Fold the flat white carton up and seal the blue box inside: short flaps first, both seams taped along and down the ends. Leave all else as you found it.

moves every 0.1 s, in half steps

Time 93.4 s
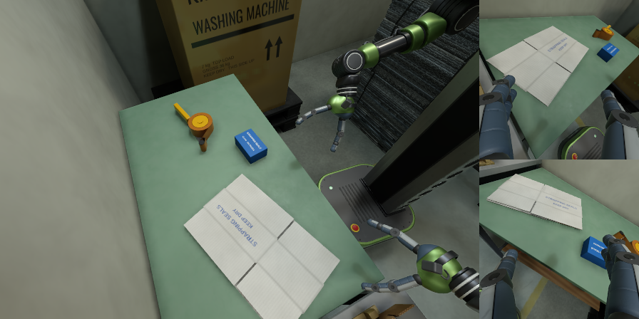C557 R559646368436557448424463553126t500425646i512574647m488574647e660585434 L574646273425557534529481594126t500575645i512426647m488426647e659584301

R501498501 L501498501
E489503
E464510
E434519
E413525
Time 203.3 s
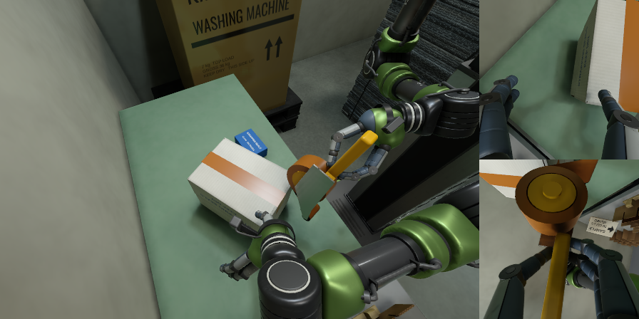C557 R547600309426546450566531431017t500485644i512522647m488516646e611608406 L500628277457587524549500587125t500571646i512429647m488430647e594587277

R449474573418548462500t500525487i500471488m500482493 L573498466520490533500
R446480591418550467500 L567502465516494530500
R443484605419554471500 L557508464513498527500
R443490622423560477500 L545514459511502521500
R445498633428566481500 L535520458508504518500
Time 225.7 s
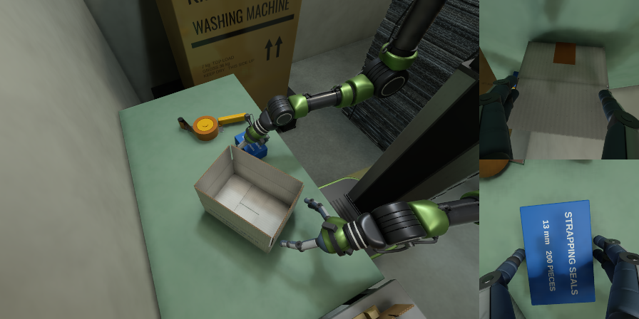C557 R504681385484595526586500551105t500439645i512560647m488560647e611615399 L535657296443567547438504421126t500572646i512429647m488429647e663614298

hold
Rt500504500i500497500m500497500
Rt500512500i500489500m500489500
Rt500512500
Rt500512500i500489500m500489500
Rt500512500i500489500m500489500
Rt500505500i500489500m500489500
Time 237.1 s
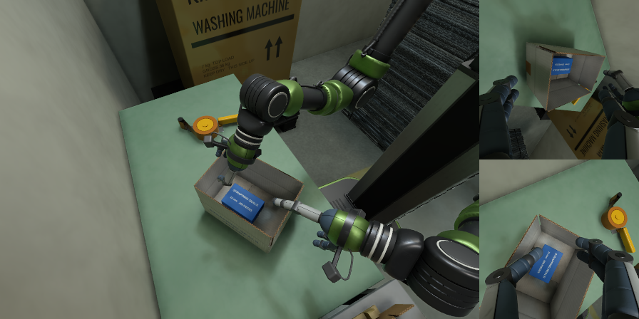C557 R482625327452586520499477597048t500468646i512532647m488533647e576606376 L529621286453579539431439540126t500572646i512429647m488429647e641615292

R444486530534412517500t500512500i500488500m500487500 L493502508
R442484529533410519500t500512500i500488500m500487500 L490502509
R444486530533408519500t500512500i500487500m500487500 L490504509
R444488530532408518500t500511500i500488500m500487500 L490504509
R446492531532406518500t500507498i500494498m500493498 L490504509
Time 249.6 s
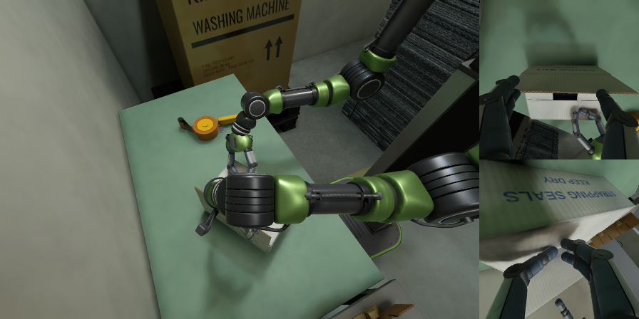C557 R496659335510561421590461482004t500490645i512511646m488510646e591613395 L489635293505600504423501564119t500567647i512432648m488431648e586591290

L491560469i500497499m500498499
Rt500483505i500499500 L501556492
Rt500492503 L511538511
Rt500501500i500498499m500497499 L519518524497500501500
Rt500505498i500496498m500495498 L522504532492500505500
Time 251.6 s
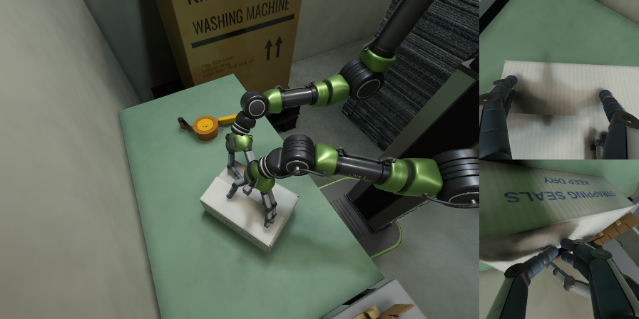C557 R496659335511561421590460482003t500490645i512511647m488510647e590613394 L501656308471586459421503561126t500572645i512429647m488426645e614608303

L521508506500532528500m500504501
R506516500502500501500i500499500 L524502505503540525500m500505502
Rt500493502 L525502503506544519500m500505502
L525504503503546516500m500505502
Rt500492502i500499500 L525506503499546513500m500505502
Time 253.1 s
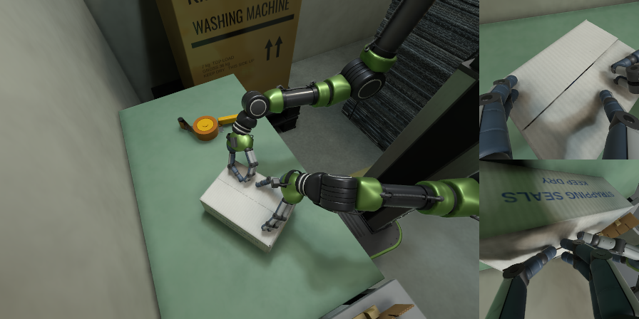C557 R497658335510561421590461482006t500487646i512510647m488510647e591613395 L512659311433573487487506599126t500573645i512429647m488429646e637615296

Rt500494502 Lt500499501m500501501
hold
Rt500493502i500501500m500502500
R497494501t500483501i500510500m500510500 L508520497500502496500
R493480506t500472500i500518500m500519500
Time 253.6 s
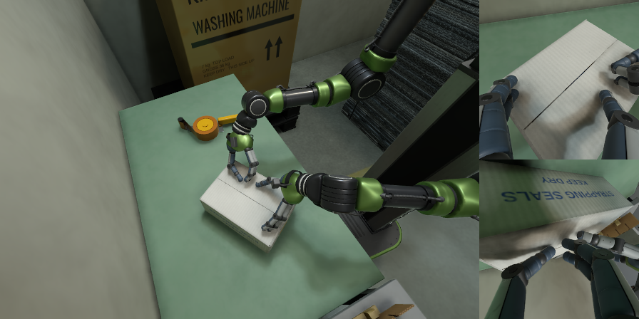C557 R497658335510561421590461482016t500482646i512515647m488515647e591613395 L512659311433573487487506599126t500573645i512429647m488429647e637615296

R486468527506508500500t500465498i500522500m500522500
R481460557512518502500t500470497i500516500 L507520498t500498501m500501500
R476462585518530503500t500485498
R474470603520538503500t500506501
R472484618523544502500t500513502
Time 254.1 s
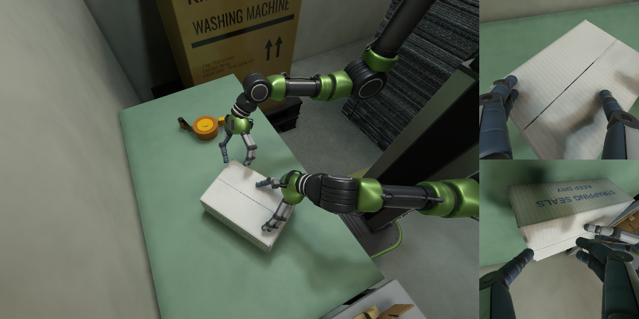C557 R492651350496569427586465463062t500455645i512534647m488534647e593614396 L512659311433573488487505599126t500573646i512429647m488429646e637615296

R471494628525546503500t500513501
R470504634527548502500 Lt500498500
R471512639527550502500
R472518641528552500500
R474522642528552500500
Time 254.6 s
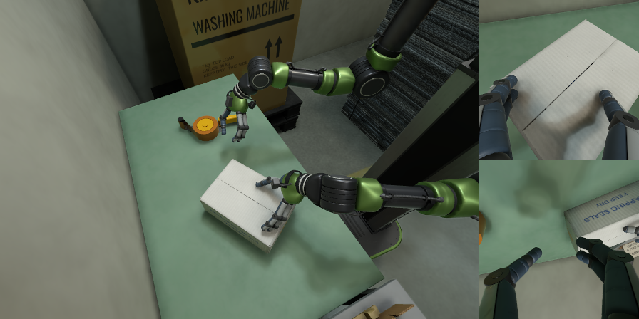C557 R485653379473580447567476429053t500464645i512534647m488534647e597615398 L512659311433573488487505599126t500572645i512429647m488428646e637615296

R476526641528552500500 Lt500498501m500502501
R477530639528550500500
R479530635526550499500
R479530629525548501500 Lt500497501
R481528619523544500500 Lm500503501
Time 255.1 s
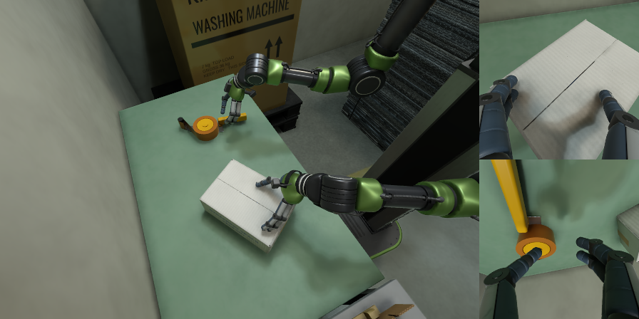C557 R480658406460587472540489409053t500465645i512534647m488534647e595614400 L512659311433573488487505599126t500572645i512429647m488428646e637615296

R482528609523540500500
R489520579517530500500
R494510545
hold
R501500503 Lm500504501
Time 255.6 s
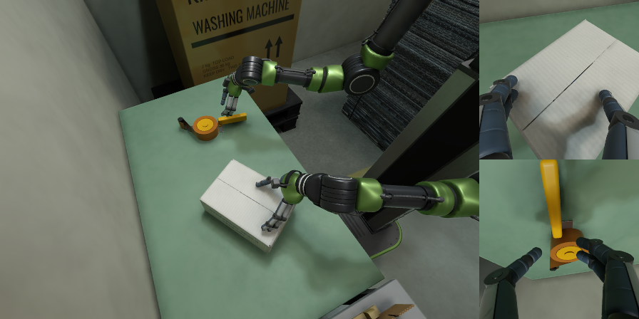C557 R477662422456589489521499402053t500465645i512534647m488534647e591614401 L512659311433573488488505599126t500572645i512429647m488428646e637615296

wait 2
Lm500504502
hold
R501500498
Lm500505502
hold
Lt500497502
hold
R501500498
hold
R499506497t500501500i500499500m500499500 Lt500497501
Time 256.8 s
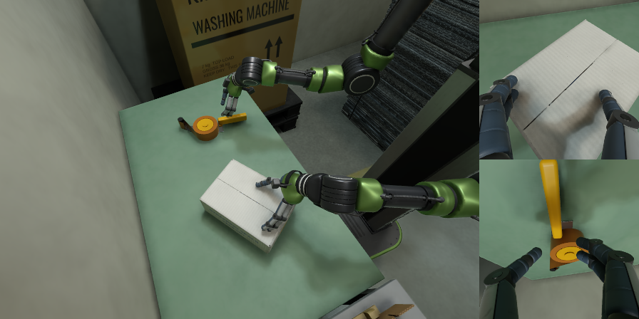C557 R477663422456589490521499402053t500465645i512534647m488534647e591614401 L512659311433573488488505599126t500572646i512429647m488429647e637615296

R494526498t500509499i500493499m500494499
R488550498500502500500t500504500i500496500m500496500 Lm500505501
R484572498t500510498i500492498m500492499
R482580497t500499500i500500501m500499500
R486574497i500501500
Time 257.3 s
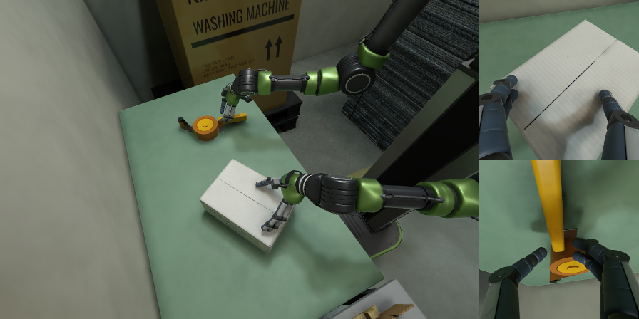C557 R474675421456589490521499402040t500472645i512528646m488528646e588613401 L512659311433573488488505599126t500572646i512429647m488429646e637615296

R491558496t500496501
R494534498 Lm500506502
Lt500496500
hold
hold
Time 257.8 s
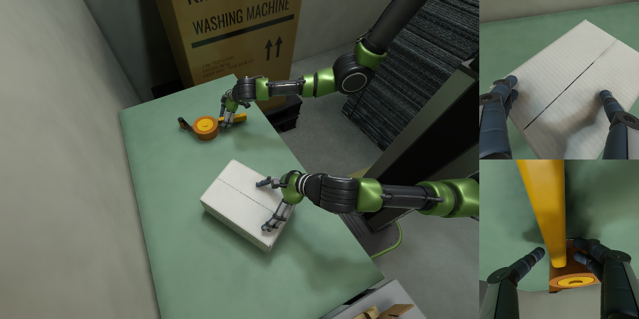C557 R473681421456589490521499402044t500469645i512530646m488529646e585612401 L512659311433573487487506599126t500572645i512429647m488428646e637615296

hold
Lt500496502
Lm500507503
Rt500505500i500495500m500496500
hold
Rt500505500
Rt500505500i500495500m500496500 Lt500496502
Rt500505500i500495500m500496500
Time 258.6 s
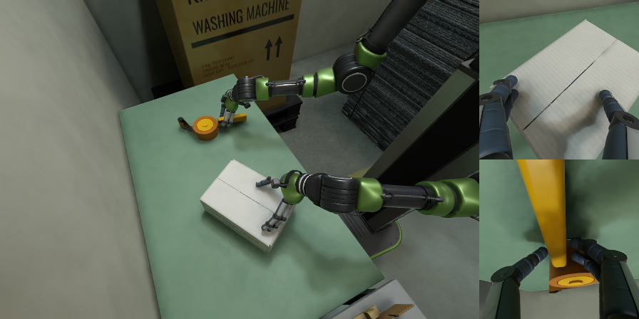C557 R473681421456589490521499402033t500475645i512525646m488525646e585612401 L512659311433573487487506599126t500572645i512429647m488429647e637615296

Rt500505500
Rt500505500i500495500m500496500 Lm500507502
Rt500505500i500495500m500496500
Rt500505500
Rt500499500i500495500m500496500 Lt500495502
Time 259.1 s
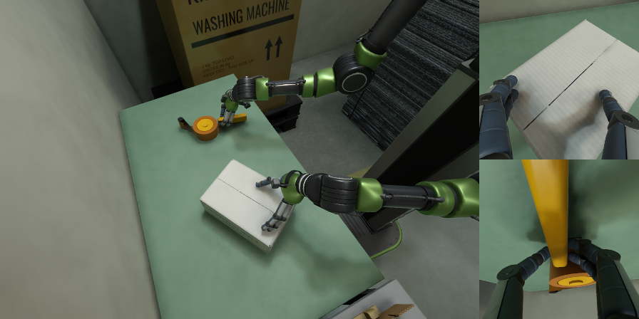C557 R473681421456589490521499402020t500482646i512518647m488519646e585612401 L512659311433573488488505599126t500572646i512429647m488429647e637615296

Ri500501500m500496501
Ri500500499
Ri500501500m500495500
Rt500503499i500498499m500498499
Rt500514495i500489497m500490496 Lm500508502
Rt500524489i500481493m500483492 Lt500495501
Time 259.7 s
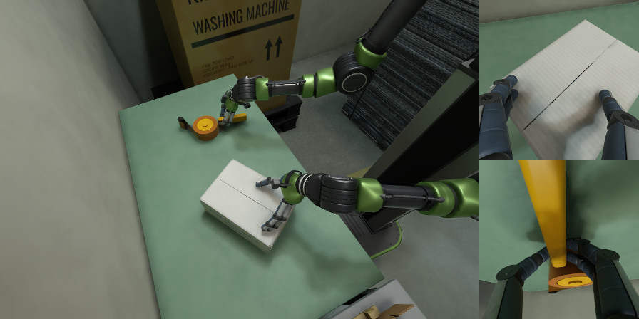C557 R473681421456589490521499402018t500481645i512516646m488516646e585612401 L512659311433573488488505599126t500572646i512429647m488429646e637615296

Rt500527486i500479491m500479490
Rt500526487
hold
Rm500479491
Lt500495502
hold
Lm500509503
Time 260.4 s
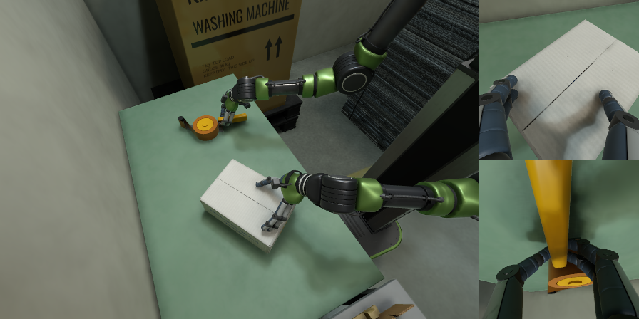C557 R473681421456589490520499402016t500483644i512516646m488515646e585612401 L512659311433573488488505599126t500572645i512429647m488429646e637615296

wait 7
R501496498 Lm500510503
R499488497502500494500
R497478497504500489500 Lt500495503
R493464497505500482500
R489458496504500478500
R484452496506500474500t500524489i500479491m500478490 Lt500494502
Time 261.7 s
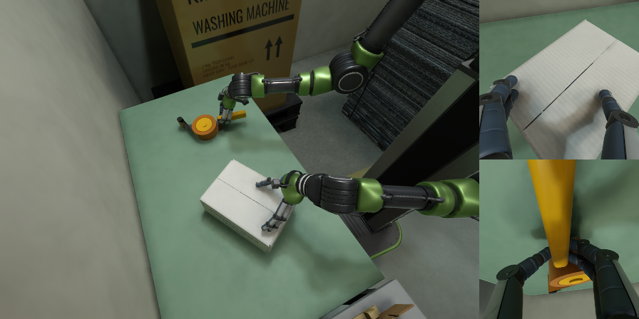C557 R472678421462592492520500402016t500483644i512516646m488516647e581611401 L512659311433573488488505599126t500572646i512429647m488429646e637615296

R484448492499504474500
R483450483482516474500 Lt500494501
R484454475462530477500t500523490i500478490m500477489
R484456468446544479500
R483458466439552481500 Lm500510504
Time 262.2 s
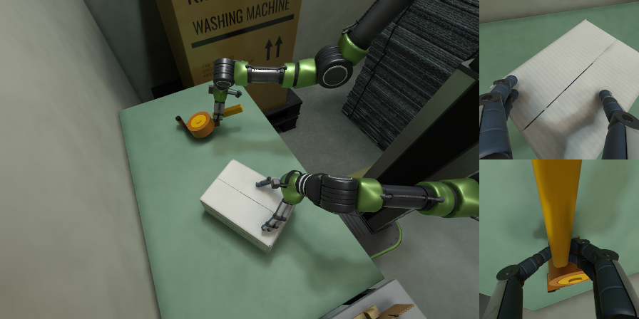C557 R469668417479596481505482402016t500483644i512516646m488516647e567605403 L512659311433573488488505599126t500572645i512429647m488429646e638615296

R479458464435558484500
R476456463433562485500
R474456462435566486500
R472452461435568484500 Lm500511503
R471446457438568483500
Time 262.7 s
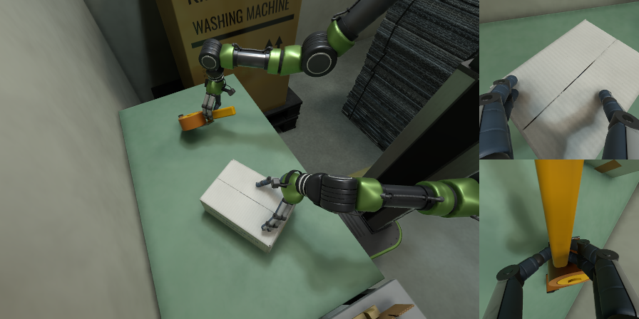C557 R463659409472582449461442428016t500483644i512516646m488516647e557598409 L512659311433573488488505599126t500572645i512429647m488428647e638615296

R472438449439566479500
R475430441442562478500
R479426432443558474500 Lm500511502
R482426423447554471500
R485430415448550467500
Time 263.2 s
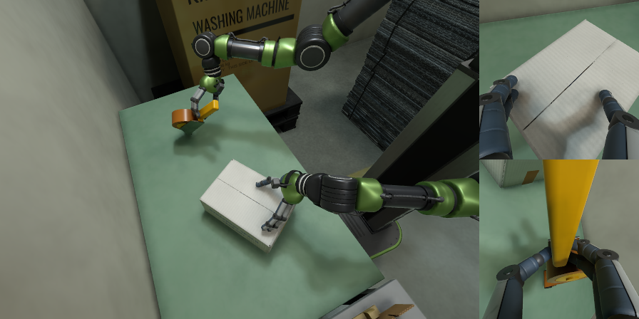C557 R457645396458563435428433482016t500483644i512516646m488515647e553595411 L512659311433573488488505599126t500572645i512429647m488429646e638615296

R487438411451546466500
R490444408453542467500i500477489
R492452409453540465500
R492458407456538464500
R494464410458534463500
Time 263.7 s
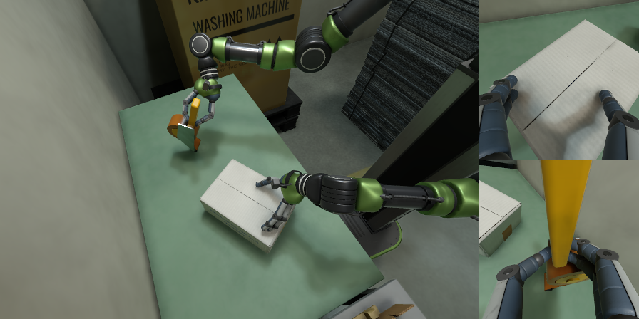C557 R454634377451552430414456527016t500483644i512516646m488515646e552595408 L512659311433573488488505599126t500572645i512429647m488429646e638615296

R495468411460532464500 Lm500512504
R497472413462528464500
R497476418464526465500
R499480425468524466500
R501486436473520470500
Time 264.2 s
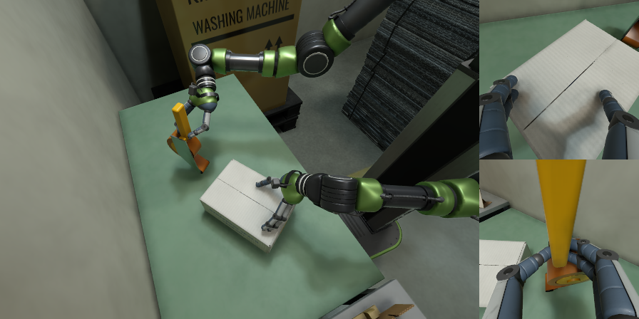C557 R453629359449547427416490553016t500483644i512516646m488515646e552596403 L512659311433573488488505599126t500572645i512429647m488429647e638615296

R501490458481512482500 Lt500494503
hold
hold
hold
R515500489503504503500 Lt500493502
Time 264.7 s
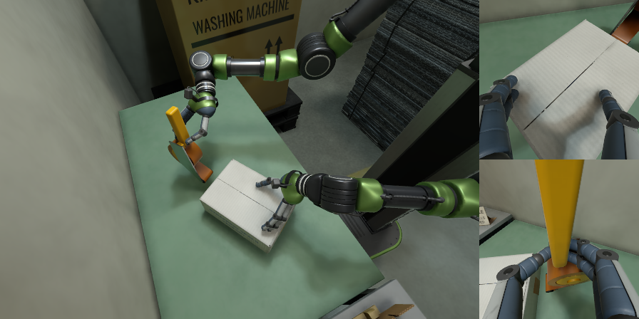C557 R453628354449545426418502558016t500483644i512516646m488515646e553596401 L512659311433573488488505599126t500572646i512429647m488429647e638615296

R527502478507508505500
R540504468509510504500
R543502467509512504500
R543500467504508500500
R539500470498504493500t500523490i500476488 Lt500494502
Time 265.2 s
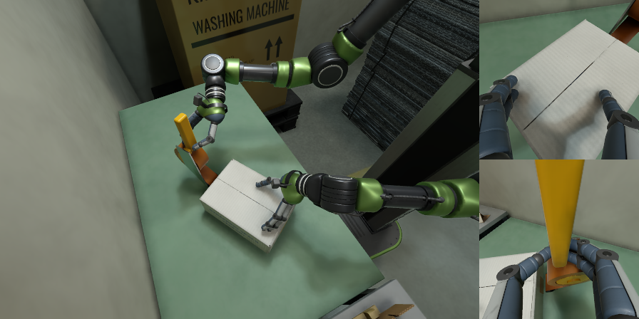C557 R459629349444547432422497562016t500483644i512516646m488515646e564603398 L512659311433573488488505599126t500572646i512429647m488429647e638615296

R529498479489500483500
R515498489484496475500 Lt500494501m500512503
R506496496480494469500
R503496499479494466500i500479490m500479490
R503496499479494466500 Lt500493502
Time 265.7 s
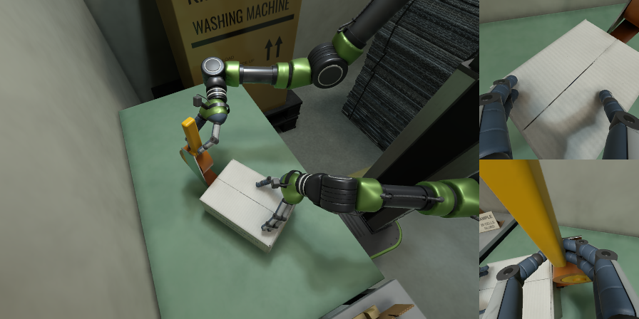C557 R463629346452549427422514561016t500481645i512513644m488515646e562602398 L512659311433573487488506599126t500572645i512429647m488429646e638615296

R503496499480494469500t500526488i500482492
R503496499480496469500
R505498498483496472500 Lm500513504
R505498498486498480500i500484493m500476490
Lt500494503
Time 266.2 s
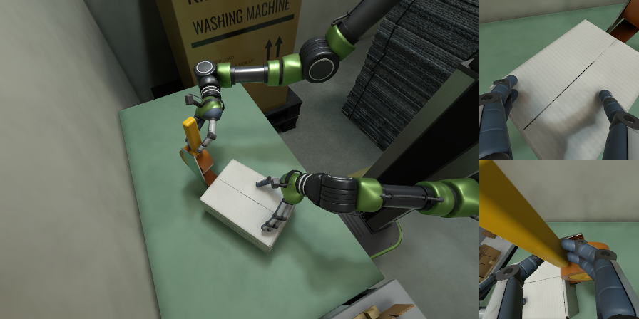C557 R463629346464548420425537555018t500480646i512511644m488518646e555598400 L512659311433573488488505599126t500572645i512429647m488428646e638615296

hold
hold
hold
R507486494497498492500
R509472493496496488500 Lm500513503
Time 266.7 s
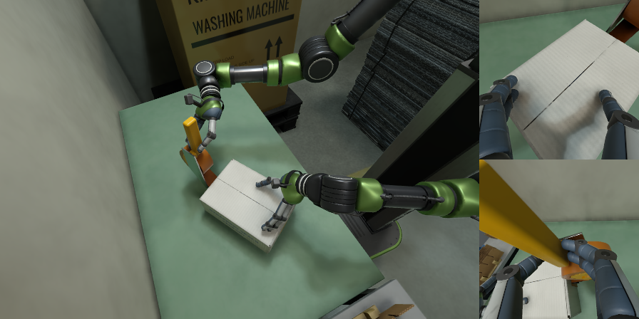C557 R463628346466548419426540554018t500480646i512512644m488519646e555598400 L512659311433573488488505599126t500572646i512429647m488429647e638615296

R510460491497494490500
R512458490500494494500t500527487i500485494
R515458489501494496500
R518460487503496497500
R525464484506496502500 Lt500493502
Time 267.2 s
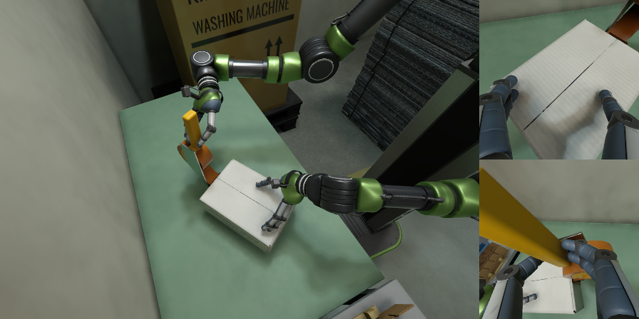C557 R465620345469550419424538553019t500480646i512512644m488519646e555598399 L512659311433573488488505599126t500572646i512429647m488429646e638615296

R532470478508498507500
R538474474510498512500
R541478471510498514500
R541482471511498515500
R543486471511500515500 Lm500514504
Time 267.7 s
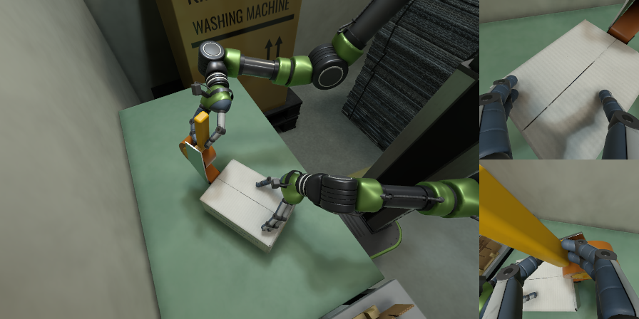C557 R471615340463554424420522555019t500480646i512512644m488519646e562602397 L512659311433573488488505599126t500572645i512429647m488429646e638615296

R544490470511500517500
R544494470513500518500
R544500470513500518500t500528486i500486494
R544504470514500518500
R543506471516500521500
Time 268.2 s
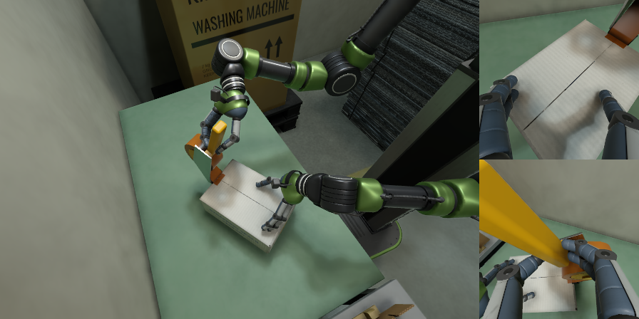C557 R479614335454555430418503557018t500480646i512512644m488519646e571607394 L512659311433573488488505599126t500572645i512429647m488429646e638615296

R541508471517500523500
R543508471515500523500
R541510471514500520500
R541508471510500514500
R540506473505500508500
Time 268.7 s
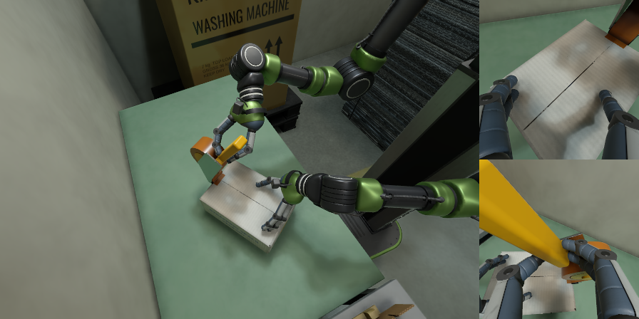C557 R486616330446555436419484556018t500480646i512512644m488519646e581611393 L512659311433573488488505599126t500572645i512429647m488429647e638615296

R540504473502500505500
R542504473501500503500
R543506471502500501500 Lm500513504
R540508473502500501500
R538508474 L505520498
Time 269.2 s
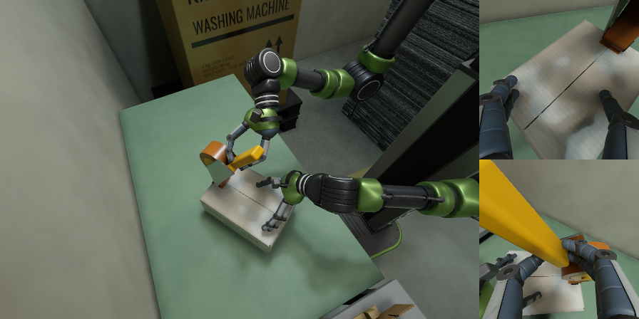C557 R495616324443554438419478555018t500480646i512512644m488519646e588613392 L512659311433573487488506599125t500572645i512429647m488430647e637615296

R537508476502500501500
R535508477
R535508477502500501500t500528486i500487495
R523506483
Lm500512504
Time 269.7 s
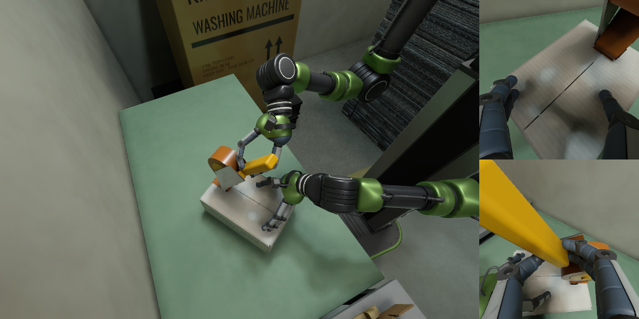C557 R501617319442554439420475555018t500480646i512512644m488519646e593614392 L512659311433573488488506599125t500572645i512429647m488430647e637615296

Lm500511503
hold
R502506501
hold
L507506494t500496503i500497500m500508503
L508480490500504496500t500497503m500507503
L504466478499512491500m500506503
L489462462497522486500t500499501m500501501
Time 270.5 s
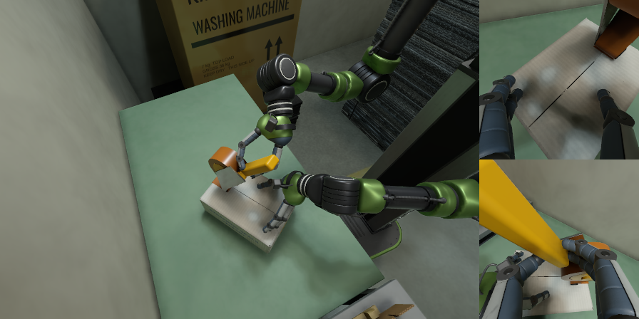C557 R501617319442554439420475555018t500480645i512512644m488519646e594614392 L513657310435575489490506599122t500570648i512426647m488435650e637615296

R509506499499500497500 L478472447497532480500t500504498m500493498
R517508494500500500500 L471486440496536477500m500492497
R525508486502500501500 L468492437497538475500t500504498m500493497
R531510482503500503500 L468494437497540475500
R533510480503500503500 L468494437497540475500
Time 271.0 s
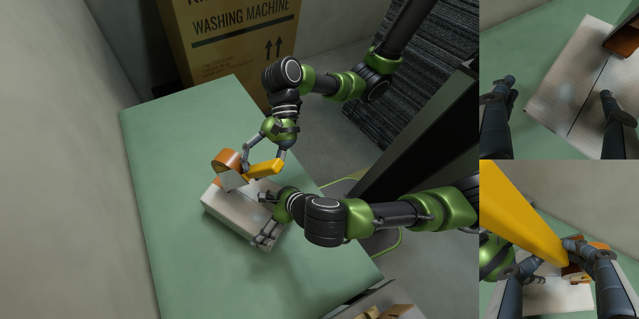C557 R504617317441553440420473554018t500480646i512512644m488519646e596614393 L507654298446584502516508598126t500574646i512426647m488428647e620611292

R533512480503500503500 L470494437498540476500
R533510480501500503500 L470492437497538475500
R533510480501500503500t500529485i500488496 L468492437497538475500
R536512479503500503500 L468500439497538475500
R540514474504500506500 L468512443498538476500
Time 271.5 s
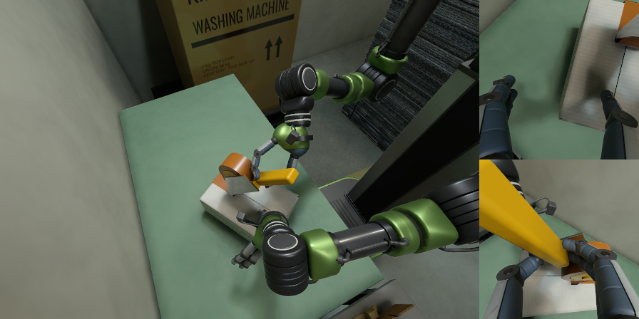C557 R510619313438552441422467553018t500480645i512512644m488519646e601615394 L500653285464592514545504589126t500574646i512426647m488427647e597598283

R547516471506500507500 L477530455499530480500
R554518465505500508500 L489550472
R559520463507498509500 L500554489498508495500
R564520460507498509500 L505538498
R564520460507500509500 L506518502498500499500
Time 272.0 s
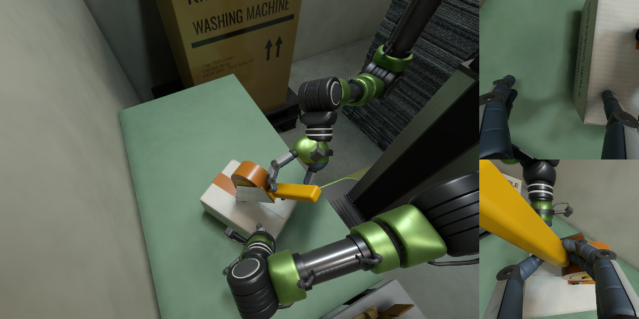C557 R519621306434551444425458551018t500480645i512512645m488519646e607615396 L497660279474595518557500582126t500576645i512426647m488427647e582584277

R564524460507500509500
R562524460509500510500 Lt500498501
R563524458508500512500 Lt500498501
R563524458508500512500 Lt500497501
R562526460507498511500
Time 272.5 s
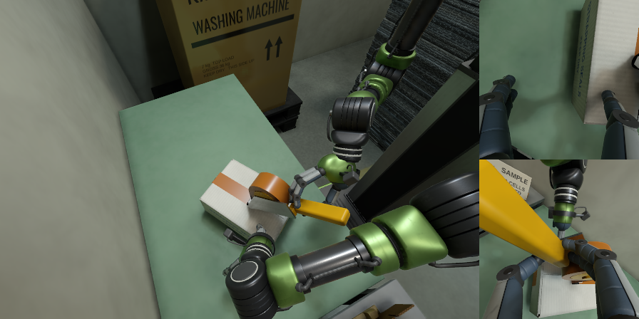C557 R533626296429547448430446547018t500480645i512512645m488519646e610615399 L497660279475595520557498582126t500576645i512426647m488427647e580583276

R562524460507498509500
R562522460505500508500 Lt500497501
R563518458504500506500 Lt500497501
R563516458503500503500
R562512460 Lt500496502
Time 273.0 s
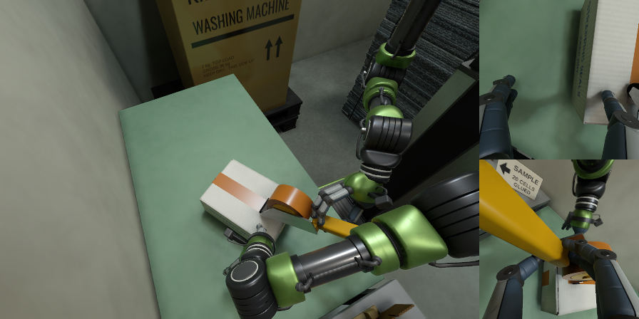C557 R545630288425544451435437543018t500480645i512512645m488519646e610615399 L497660279475595520557498582126t500576645i512426647m488427647e580583276

R560510461500500500500
R557508464
R551508466498498499500
R540506474499498497500
R525504486 Lt500496502
